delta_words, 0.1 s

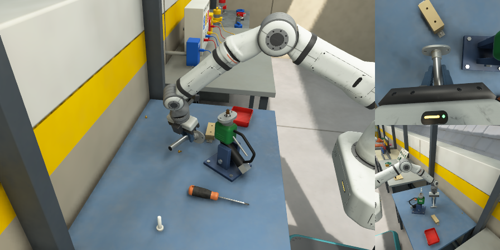R 5 662 922, 22 93 28, 79 0 -62, 20. Base. Camera 744, 0 55 84, 100 0 0

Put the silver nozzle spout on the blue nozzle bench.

R left 1 up 5 away 12 tipnear 8 ccw 4 tipleft 6 close 20 B500500500
